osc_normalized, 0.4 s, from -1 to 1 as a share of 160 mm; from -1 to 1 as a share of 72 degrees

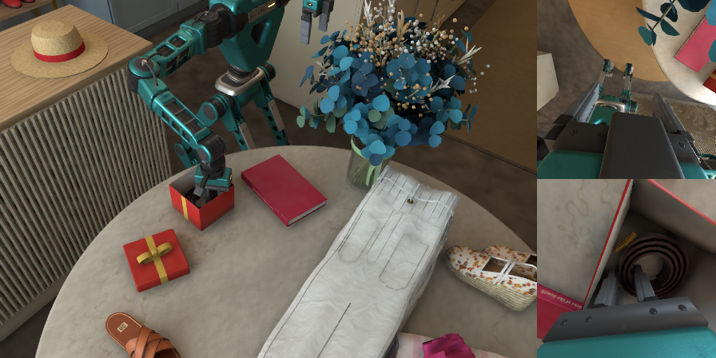R 361 -569 808, 0 0 -100, -88 -48 0, 29. L 342 -60 1128, 0 0 -100, 0 -100 0, 94. Camera 964 -1194 1800, -39 58 -72, 81 59 4

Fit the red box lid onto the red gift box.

[-0.001, -0.003, 0.351, -0.002, 0.000, -0.004, 0.38, 0.000, 0.000, 0.000, 0.000, 0.000, 0.000, -1.00]
